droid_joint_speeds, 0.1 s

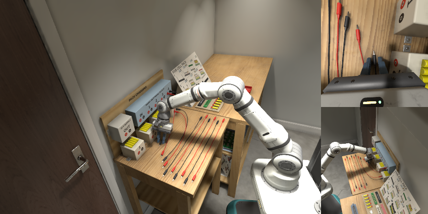R joints 20 36 84 19 57 -108, 668 -152 16, 17 23 -96, 97 -22 12, 21. Torso joints 361. Base. Camera 454 681 821, 18 -81 -55, -98 -14 -12

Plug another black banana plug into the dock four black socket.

[0.00, 0.00, 0.00, 0.00, 0.00, 0.00, 1.00, 0.000, 0.000, 0.000, 0.00]
